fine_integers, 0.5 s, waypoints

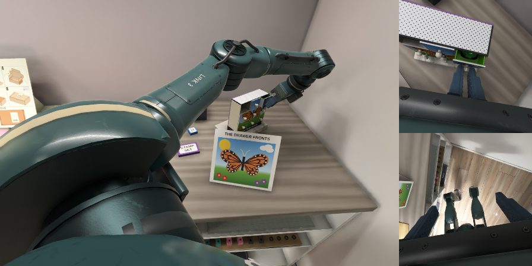R 403 -106 351, 0 0 -100, 0 -100 0, 110. L 627 405 158, 0 51 -86, 100 0 0, 10. Base. Head 57 40. Camera 76 71 504, 42 64 -65, 84 -55 0
40313,-10593,35104,-31406,30,-10,11000,62735,40487,15767,-19204,-19239,-5301,967,0,0,0,9882,7049

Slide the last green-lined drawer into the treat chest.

40311,-10593,35104,-31407,29,-9,11000,62701,41673,15760,-19208,-19228,-5305,0,-19,10,0,9871,7048
